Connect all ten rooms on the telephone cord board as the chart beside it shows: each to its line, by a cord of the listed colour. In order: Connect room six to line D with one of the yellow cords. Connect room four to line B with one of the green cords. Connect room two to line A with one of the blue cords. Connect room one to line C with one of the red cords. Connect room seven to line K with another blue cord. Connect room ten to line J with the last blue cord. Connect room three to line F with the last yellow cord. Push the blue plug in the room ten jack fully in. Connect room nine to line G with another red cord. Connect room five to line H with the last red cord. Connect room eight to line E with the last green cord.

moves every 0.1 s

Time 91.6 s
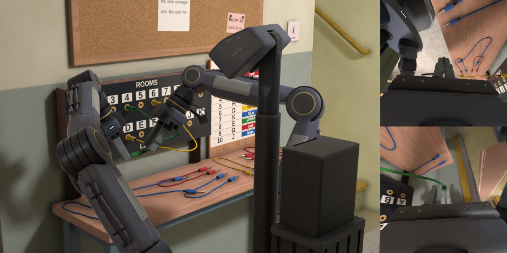C514 R470605611443579477537500407033e576571596 L457610606543589517463500593005e445581522

R481512492
R483511492
R490506494
hold
hold
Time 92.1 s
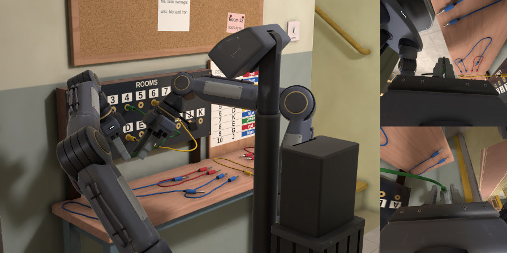C514 R464609609443579477537500407033e571570597 L457610606543589517463500593005e445581522

R501499500500499500467
hold
hold
hold
hold
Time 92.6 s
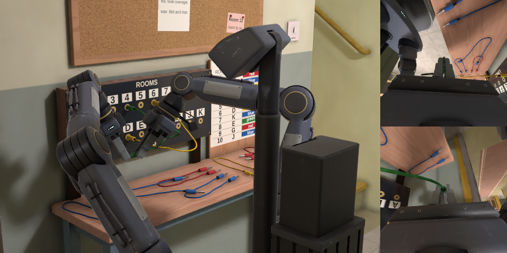C514 R464609609444579477538500407013e571570598 L457610606542589518462500593005e445581522

hold
L501500499500501500520
hold
hold
hold
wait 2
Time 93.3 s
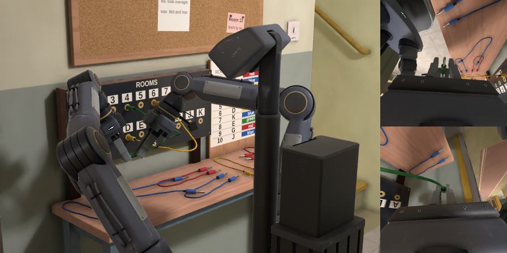C514 R464609609443579477538500407012e571570598 L457610606543589517463500593025e445581522

R501499499500501500500 L500498498
R501499499500504501500 L495493493
R501498500501508502500 L489488487500498500500
R501497502501512503500 L487489483499494501500
R501497503500515504500 L488495480498489501500
